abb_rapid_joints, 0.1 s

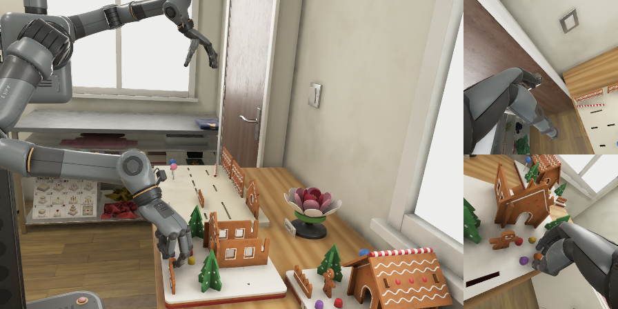R joints -35 26 22 110 10 -58 49, 281 -613 37, 0 0 -100, 51 -86 0, 21, tips 17 29 124, 25 67 125, 6 65 125, -13 41 60. L joints 98 54 -70 88 -104 80 -124, 606 36 428, 0 0 -100, -100 0 0, 96, tips 17 13 122, 29 -106 123, 6 -107 125, -18 -107 121. Torso joints 770. Base. Camera 28 -1312 513, 46 84 -29, 88 -46 8
T_ROB_R: MoveAbsJ [-35.4,26.4,22.0,110.2,9.6,-58.2,49.1], vmax, fine, tool0;
T_ROB_R: g_MoveTo 21.0;
T_ROB_R: Set_thumb [17.0,28.9,123.8];
T_ROB_R: Set_index [25.4,67.3,124.6];
T_ROB_R: Set_middle [5.6,65.4,124.7];
T_ROB_R: Set_ring [-13.4,41.3,59.6];
T_ROB_L: MoveAbsJ [98.1,54.4,-70.3,88.0,-104.1,79.6,-123.6], vmax, fine, tool0;
T_ROB_L: g_MoveTo 96.0;
T_ROB_L: Set_thumb [16.9,12.6,122.0];
T_ROB_L: Set_index [29.1,-106.0,123.5];
T_ROB_L: Set_middle [5.6,-106.9,124.6];
T_ROB_L: Set_ring [-18.0,-107.0,121.0];
Set_torso [769.6];
Set_base [0.0,0.0,0.0];

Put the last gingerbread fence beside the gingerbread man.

T_ROB_R: g_MoveTo 23.4;
T_ROB_R: Set_thumb [17.0,27.2,123.8];
T_ROB_R: Set_index [25.0,67.0,124.7];
T_ROB_R: Set_middle [5.6,66.7,124.7];
T_ROB_R: Set_ring [-13.3,40.3,65.6];
